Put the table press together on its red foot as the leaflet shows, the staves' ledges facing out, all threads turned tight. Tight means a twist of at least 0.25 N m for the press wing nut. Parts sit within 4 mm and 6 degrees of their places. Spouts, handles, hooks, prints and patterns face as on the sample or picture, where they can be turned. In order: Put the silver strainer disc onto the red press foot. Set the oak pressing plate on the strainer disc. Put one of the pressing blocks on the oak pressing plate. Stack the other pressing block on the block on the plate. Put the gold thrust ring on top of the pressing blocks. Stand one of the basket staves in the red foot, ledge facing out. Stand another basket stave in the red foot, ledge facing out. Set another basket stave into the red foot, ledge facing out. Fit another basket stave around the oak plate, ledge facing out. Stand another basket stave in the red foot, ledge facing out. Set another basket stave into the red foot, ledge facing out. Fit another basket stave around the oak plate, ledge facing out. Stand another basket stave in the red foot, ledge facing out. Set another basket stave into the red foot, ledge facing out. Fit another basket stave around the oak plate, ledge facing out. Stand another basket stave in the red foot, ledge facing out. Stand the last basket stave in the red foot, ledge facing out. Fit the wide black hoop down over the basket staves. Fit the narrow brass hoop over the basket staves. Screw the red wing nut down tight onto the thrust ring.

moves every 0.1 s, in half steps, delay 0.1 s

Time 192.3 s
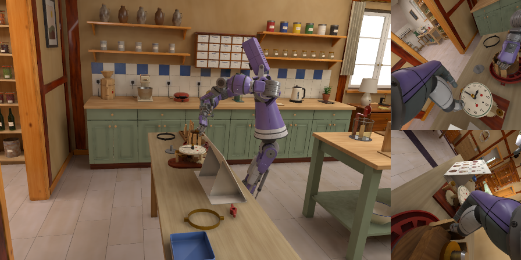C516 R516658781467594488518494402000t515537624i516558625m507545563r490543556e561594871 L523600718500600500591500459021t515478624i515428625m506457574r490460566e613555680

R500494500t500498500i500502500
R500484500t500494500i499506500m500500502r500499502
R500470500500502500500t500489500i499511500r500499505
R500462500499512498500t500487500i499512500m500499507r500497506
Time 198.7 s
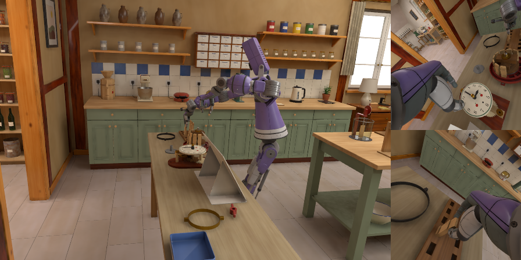C516 R488664865500600500475500597015t515526624i515567625m507543574r490540566e562600870 L523600718500600500591500459021t515478624i515428625m506457574r490460566e613555680

Rt500503500i500495500
Rt500501500i500497499
Rt501506499i501492498m500500499r500500499
Rt501512497i502488496m500500497r500500497
R500498500t501515496i502487496
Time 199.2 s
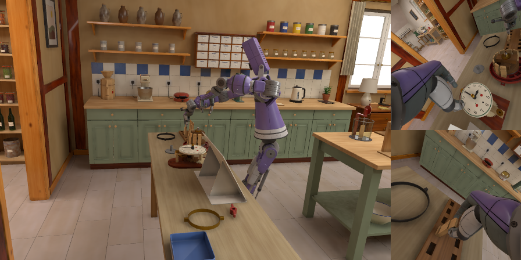C516 R488664866500600500475500597012t515526624i515564625m507543574r490540566e562600870 L523600718500600500591500459021t515478624i515428625m506457574r490460566e613555680

R500482500t501516496i502486496m500500497r500500497
R501466498m500500497r500500497e497478513
R507462488500490500500m500500497
R512468476500478500500m500500497r500500497
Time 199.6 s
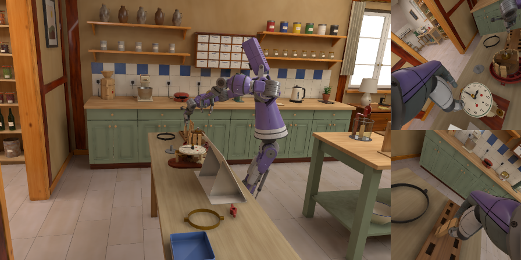C516 R488661865500600500475500597011t515528624i515563625m507544570r490540562e562598872 L523600718500600500591500459021t515478624i515428625m506457574r490460566e613555680

R517470466500468500500
R523468462500464500500t502514496m500500497r500501497
R525468464499462498500
R523468464499462498500m500500497r500501498
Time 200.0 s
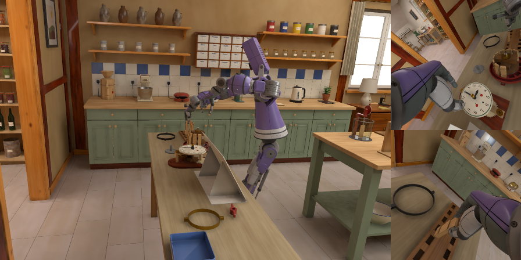C516 R491654859500600500456500590011t515528624i515564625m507544567r490541559e564595879 L523600718500600500591500459021t515478624i515428625m506457574r490460566e613555680

R522468467500462500500
R522470467500462500500t501514496m500501498r500501499
R522470469499462498500e511480530
R522468469499462498500e510478528
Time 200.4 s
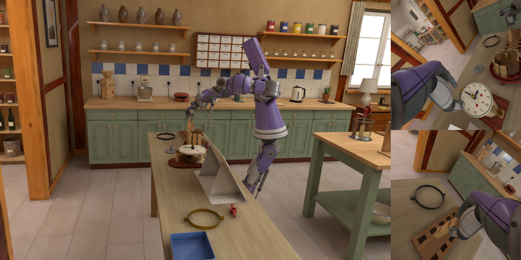C516 R496647852500600500433500574011t515528624i515564625m507544564r490542557e567593886 L523600718500600500591500459021t515478624i515428625m506457574r490460566e613555680

R523470471499462498500e510480526
R523472471500462500500
R521472471500462500500
R519472472499462498500
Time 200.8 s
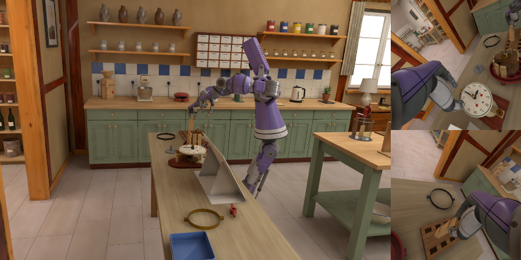C516 R501641845500600500415500553011t515528624i515564625m507545563r490542556e569589892 L523600718500600500591500459021t515478624i515428625m506457574r490460566e613555680

R521474471499462498500
R521474471498462501500
R521474471498460501500
R520474474500462500500
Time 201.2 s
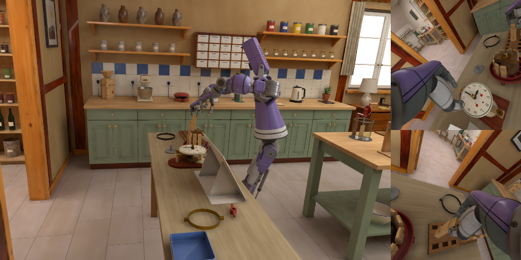C516 R505636839500600500404500527011t515528624i515564625m507545563r490542556e571587896 L523600718500600500591500459021t515478624i515428625m506457574r490460566e613555680

R519478472499462498500e508482512
R519478472499462498500e506482513
R519478472500462500500e508484512
R520482474500462500500
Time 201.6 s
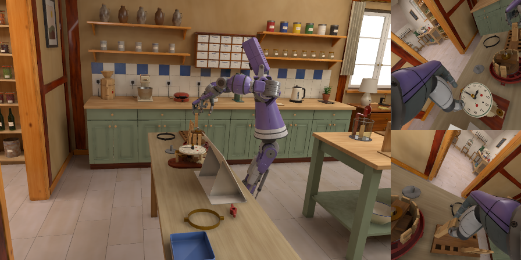C516 R509630833501600500400501499011t515528624i515564625m507545563r490542556e572583899 L523600718500600500591500459021t515478624i515428625m506457574r490460566e613555680

R519478472500460500500
R519484472499460498500
R517484472500462500500
R517484472498462501500
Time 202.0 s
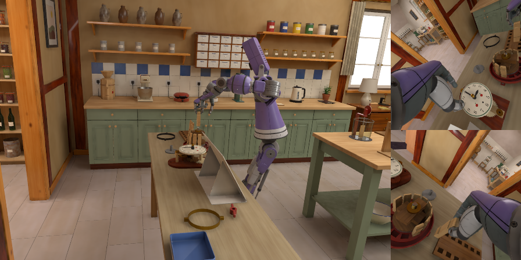C516 R513627828501600501404501471011t515528624i515564625m507545563r490542556e573581900 L523600718500600500591500459021t515478624i515428625m506457574r490460566e613555680

R519484472498462501500
R519486472499462498500
R517488472499462498500
R517488470500462500500
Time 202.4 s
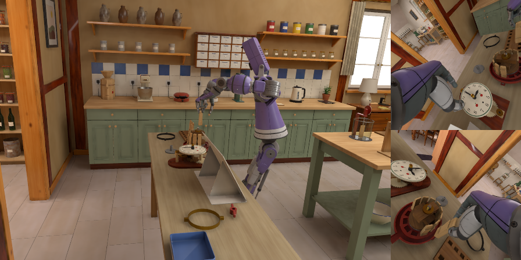C516 R517623822500600501416501446011t515528624i515564625m507545563r490542556e573580901 L523600718500600500591500459021t515478624i515428625m506457574r490460566e613555680

R517490472500462500500e494492493
R515492473500464500500e492492492
R515492473500462500500
R517494472500462500500
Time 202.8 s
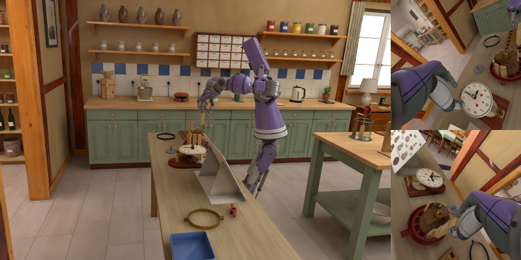C516 R520621816500600501434501425011t515528624i515564625m507545563r490542556e572579899 L523600718500600500591500459021t515478624i515428625m506457574r490460566e613555680

R515494473500462500500
R515500473499462498500
R515502473499462498500
R513502473498462501500
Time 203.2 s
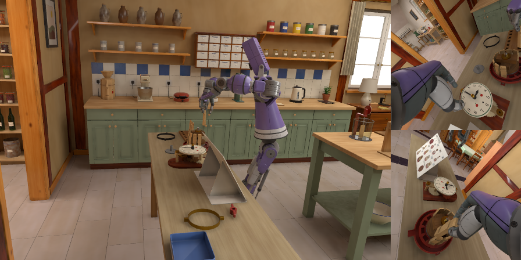C516 R524620810500600501457501410011t515528624i515564625m507545563r490542556e569580896 L523600718500600500591500459021t515478624i515428625m506457574r490460566e613555680

R513504473498462501500
R513508473500462500500
R512512476500462500500
R510514476500462500500
